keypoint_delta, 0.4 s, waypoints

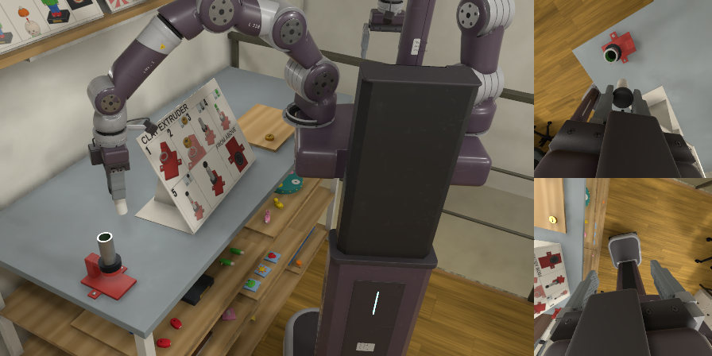R 347 519 1375, 0 100 0, 100 0 -5, 94. L -312 658 885, -5 100 -1, -44 -1 90, 34. Base. Camera 909, 2 57 82, 100 -3 0

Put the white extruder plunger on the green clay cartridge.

R500500500 L468512443493501486494500499 B500500500
